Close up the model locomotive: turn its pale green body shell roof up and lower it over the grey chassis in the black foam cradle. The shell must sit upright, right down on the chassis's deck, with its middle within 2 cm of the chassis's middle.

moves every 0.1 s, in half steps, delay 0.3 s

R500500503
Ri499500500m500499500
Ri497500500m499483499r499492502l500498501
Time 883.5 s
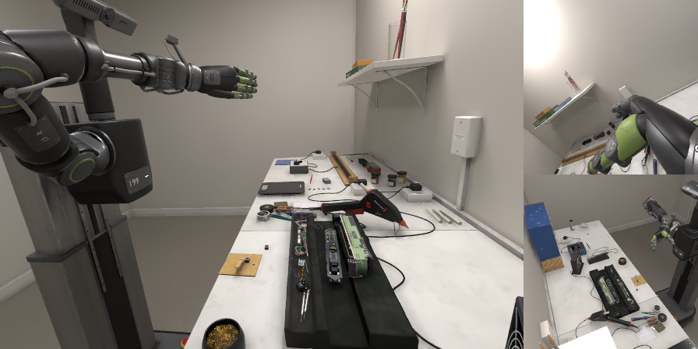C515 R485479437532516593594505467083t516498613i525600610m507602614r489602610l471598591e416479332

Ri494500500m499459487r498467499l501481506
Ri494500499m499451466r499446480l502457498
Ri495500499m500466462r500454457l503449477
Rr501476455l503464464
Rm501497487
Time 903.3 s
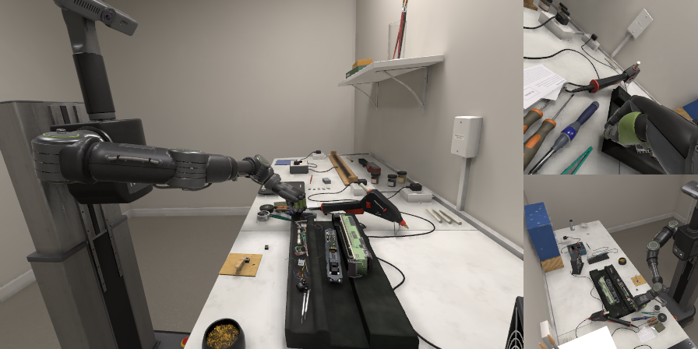C515 R525588447512599496593488466000t516546612i521556611m506550568r488547561l474544555e454529392

Rt501496500i499504501m500500502r500500502l500500502
Rt501493501i498507502m500500503r500500503l500500503
hold
hold
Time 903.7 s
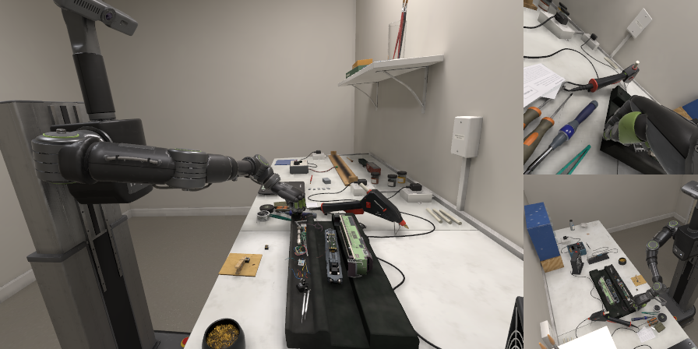C515 R525588447511599496593488466000t515544613i521557611m506550568r488547561l474544556e454529391

Rt500498500i500501500
hold
hold
hold
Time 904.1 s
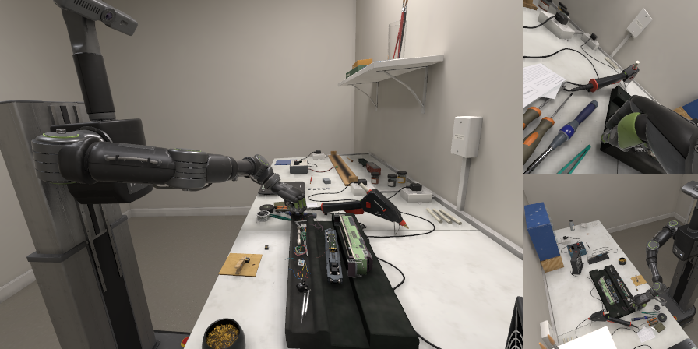C515 R525588447511599496593488466001t516538614i519562612m506550571r488547564l474544558e454529391

hold
hold
hold
R500498503
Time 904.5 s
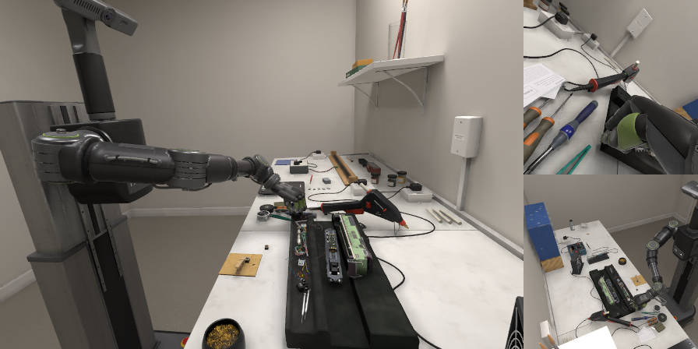C515 R525588447511599496593488466001t516538613i520560612m506550571r488547564l474544558e454529391

R500498506
R500500508
R500500511
R500498514
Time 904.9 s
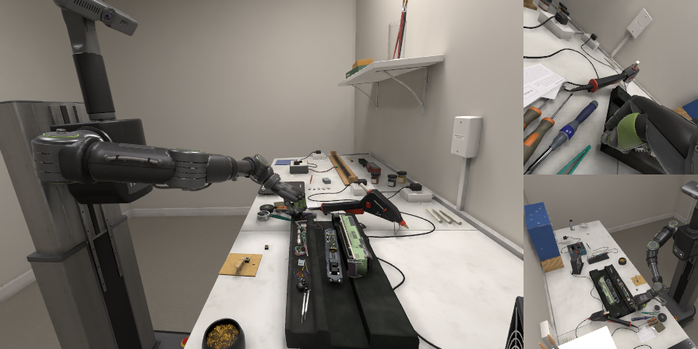C515 R525588447511599496593488466001t516537613i520560612m506550571r488547564l474544558e454529391

R500492514
R500478511
R500464506499500499500
R500456497499498496500
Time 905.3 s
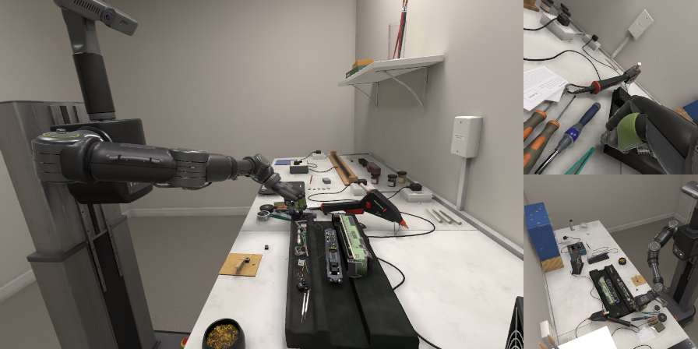C515 R525588449511599496593488466001t516537613i520560612m506550571r488547564l474544558e453529394

R502456487497496491500
R505460476496492482500
R506464466492488474500
R505464459491486470500
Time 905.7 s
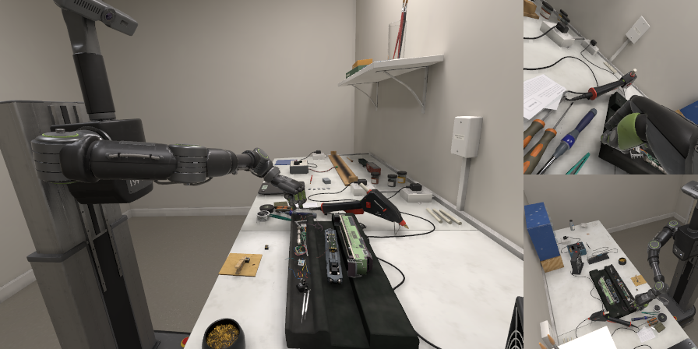C515 R525583450512599495593487467001t516537613i520560612m506550571r488547564l474544558e454526394

R505464459492486469500
R505468462492488472500
R503476469492490477500e499492456
R500486483496494487500
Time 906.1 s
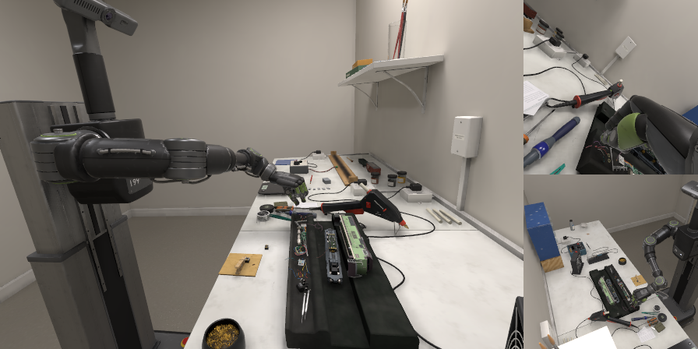C515 R527574443530595492592469476001t516537613i520560612m506550571r488547564l474544558e456522384

hold
hold
R499502504
R497510514500498500500
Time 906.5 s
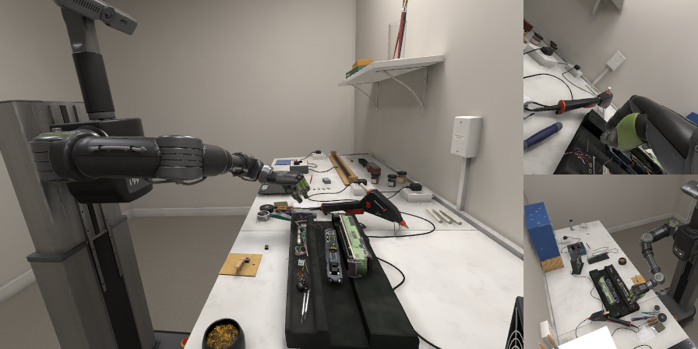C515 R528570438543590491588456482001t516537613i520560612m506550571r488547564l474544558e456520375

R494522528
R492536544500496500500
R489544552500494500500
R491544548500494500500
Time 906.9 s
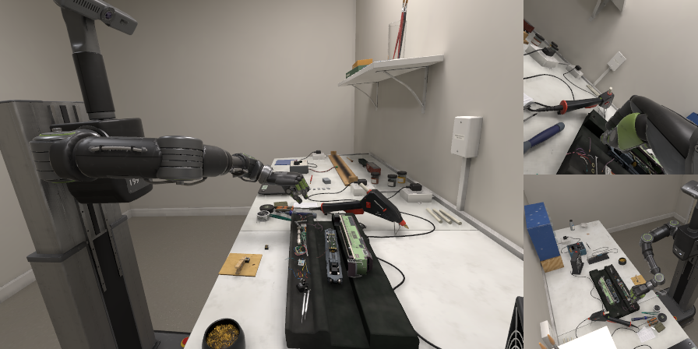C515 R528572439543590491588456483001t516537613i520560612m506550571r488547564l474544558e456521376

R492538538500494500500
R495532521
R497528508
R497528500
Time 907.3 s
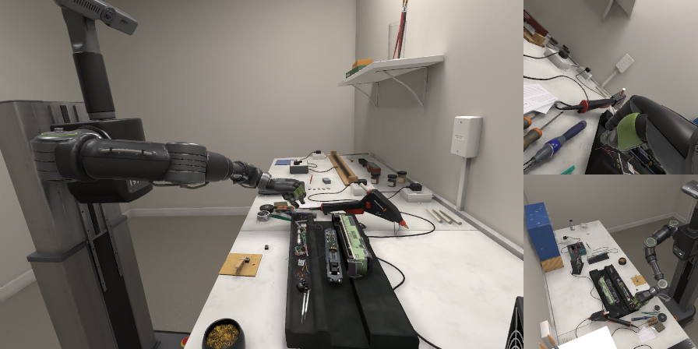C515 R527580448543590493589456486001t516537613i520560612m506550571r488547564l474544558e456525384

R497524497
R499514496
R500506492
R502500490
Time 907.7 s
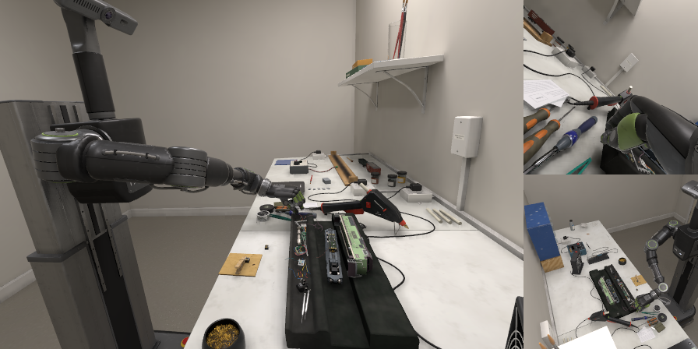C515 R526586450543590493589457487001t516537613i520560612m506550571r488547564l474544558e455528388

R502498490
R502496490
R502496490
R500496492
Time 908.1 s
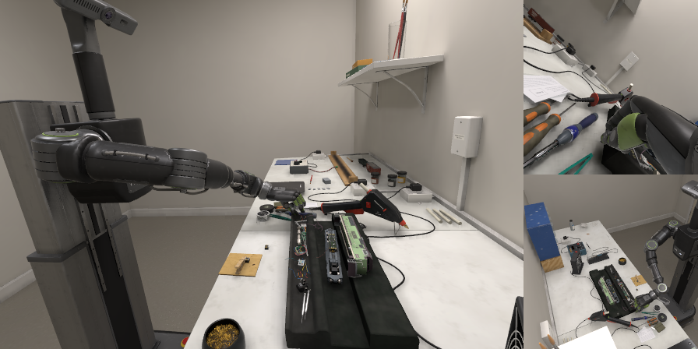C515 R526587449543590493589456487001t516537613i520560612m506550571r488547564l474544558e454529387

R500496492
hold
hold
R497498506
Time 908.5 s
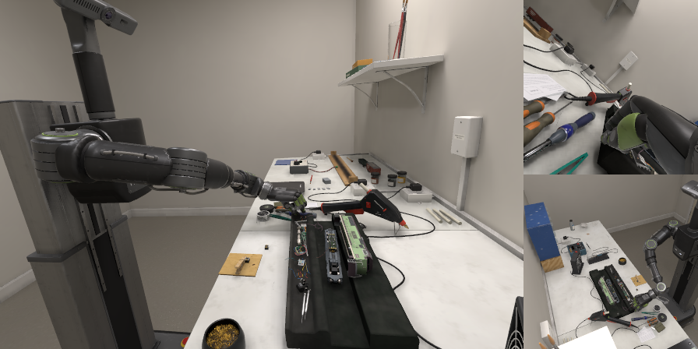C515 R527587447543590493589456487001t516537613i520560612m506550571r488547564l474544558e455528385

R496494510
R496482510
R497466506
R500452497500502497500e505482485
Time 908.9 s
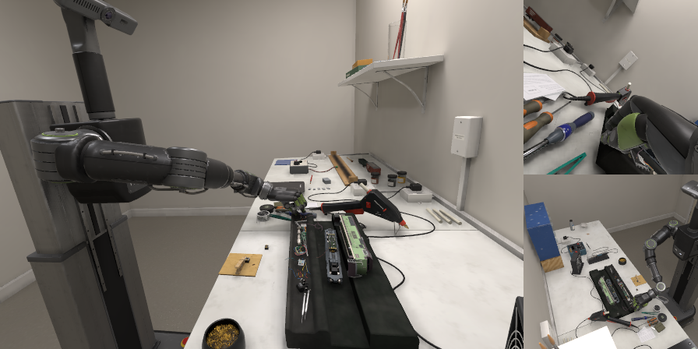C515 R527587447543590493589456487001t516537613i520560612m506550571r488547564l474544558e455528385

R502444484e507480479
R505446468500506500500
R507450455500506500500
R507462455500506500500
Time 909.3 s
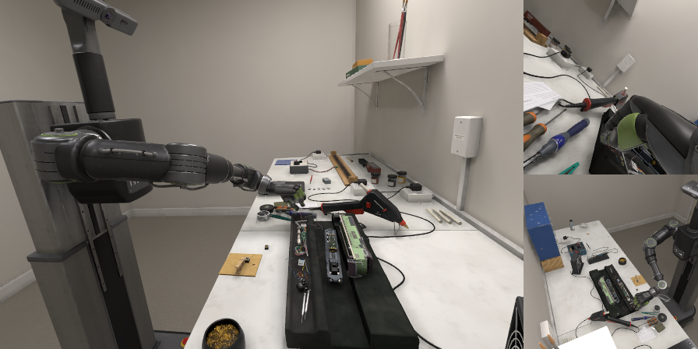C515 R527580447544590493589456486001t516537613i520560612m506550571r488547564l474544558e455526384

R505472465500504500500
R502486482
hold
hold
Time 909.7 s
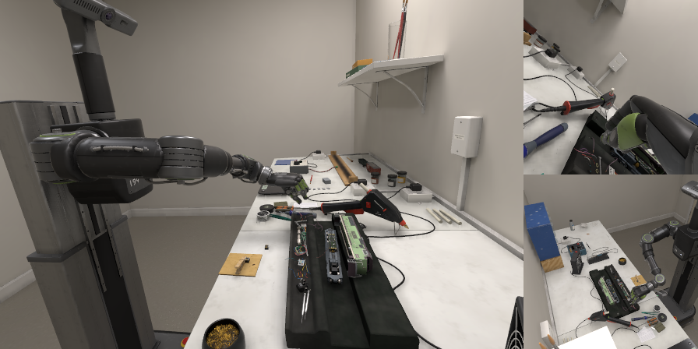C515 R528571439543590492588456483001t516537613i520560612m506550571r488547564l474544558e456521377

hold
R497508511507508507500t500506500i500495499
R494518523514514514500
R494526534519518520500t500506499
R494530537522520520500t500506499i500499500
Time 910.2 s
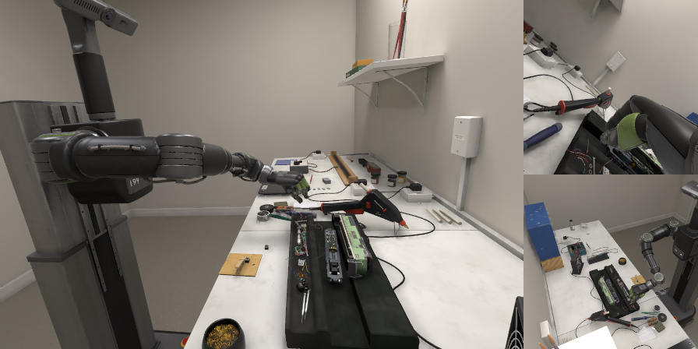C515 R528570438543590491588456482001t516537613i520560612m506550571r488547564l474544558e456520375

R494530537522522520500t501505498i501497499m500500499r500500499l500500499
R491530534522520520500t501504499m500500498r500500498l500500498
R492528530519518517500t501504499
R494526523517516514500m500500498r500500498
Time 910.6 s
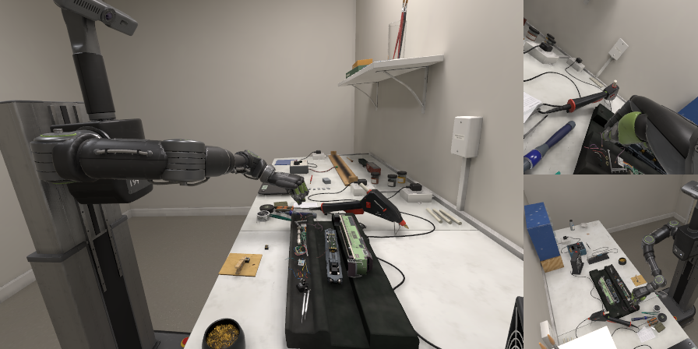C515 R527575443532595498590469468000t516543613i520556611m506550571r488547564l474544558e456523382

R496526513510510510500l501500499
R497524506m500500499
R497524500
R497522497
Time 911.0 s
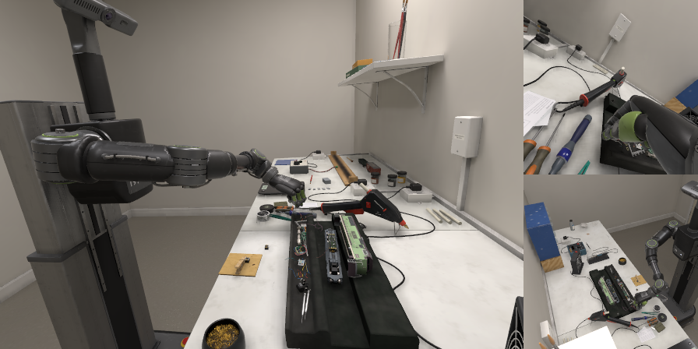C515 R526581449520598508587485454000t516544613i521556611m506550569r488547562l474544557e454527390

R497516497
hold
hold
hold
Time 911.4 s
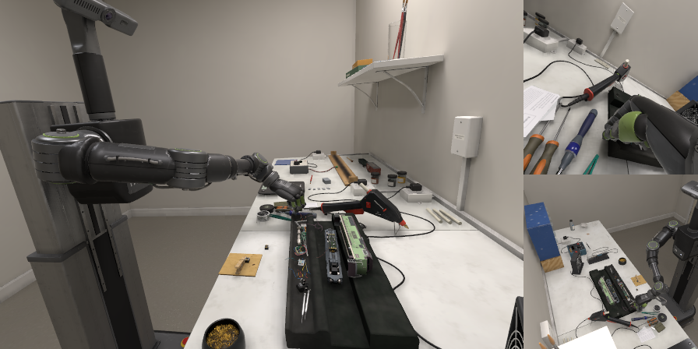C515 R525586450518598509587488452000t516544613i521556611m506550568r488547561l475544556e454529391

R502498493501500499500
R502496487501498499500
R502498484
R502498487
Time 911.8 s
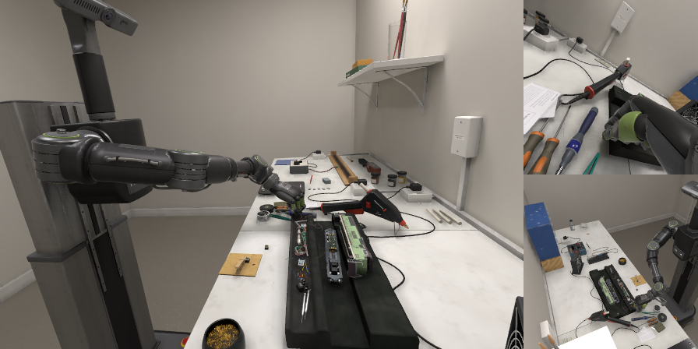C515 R525587450519598509587488452000t516544613i521556611m506550568r488547561l475544556e454530391

R502500487
R502498490i500499500
R499500490
R496500493e500508492
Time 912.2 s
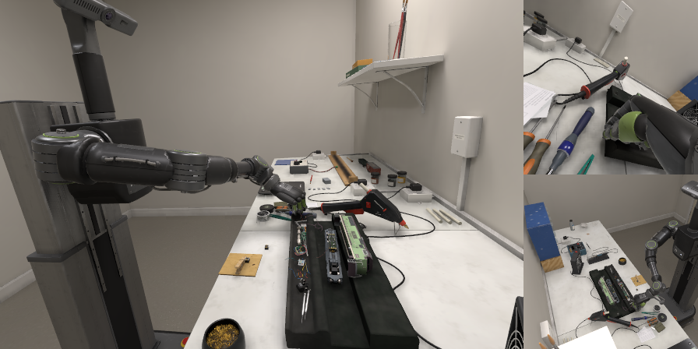C515 R526587447519598510587488453000t516545613i521554610m506550568r488547561l475544556e454529388

R493500496
R493500498
R493500501t500499500i500501500
R493500504t500495500i499505501m500500502r500500502l500500501
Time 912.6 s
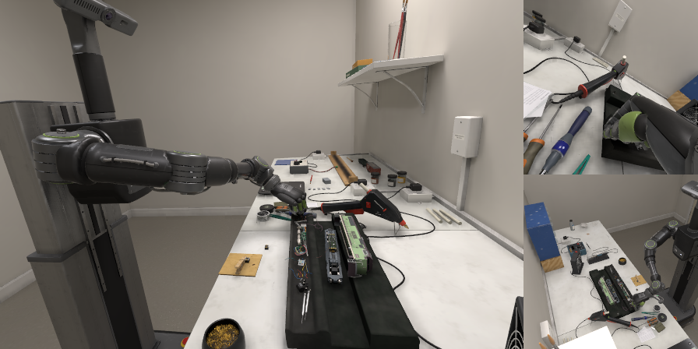C515 R526587445519598510587488453000t517546613i521555610m506550568r488547561l475544556e454530386

R496500507t500493501i498508502m500500503l499500502
R497498511t500494500r500500502
R500496511
R500490514
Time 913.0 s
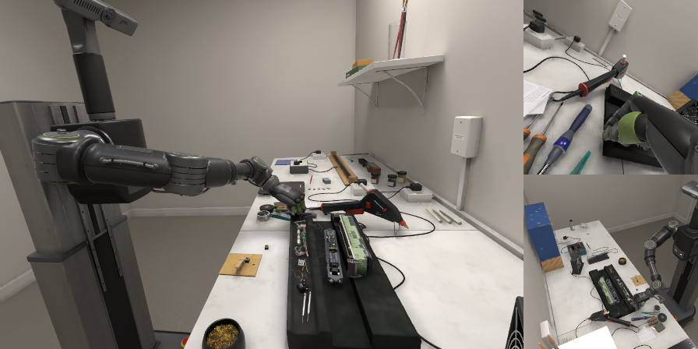C515 R525588446519598510587488453000t516542613i521555611m506550569r488547562l475544556e454530386

R500474508
R500458503
R500454497497496497500
R502458490493492493500
